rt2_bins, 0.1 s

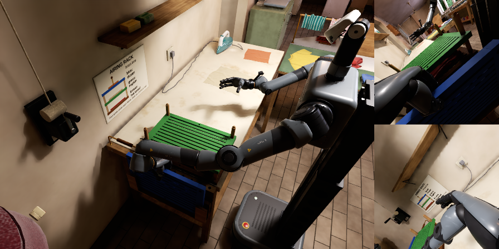R 505 -207 1087, 26 97 0, 97 -26 0, 96, tips 17 -13 122, 29 106 124, 6 107 124, -18 107 121. L 577 401 946, -1 -9 -100, 8 99 -9, 16, tips 17 -29 123, 25 -63 125, 6 -61 125, -14 -59 122. Base. Camera 169 935 1885, 35 -64 -69, -88 -48 0

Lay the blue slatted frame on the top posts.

0 128 128 128 128 128 128 0 128 128 128 128 128 128 128 128 128 128 128 128 128 128 128 128 128 128 252 128 128 128 128 128 128 128 128 128 128 128 128 128 128 128
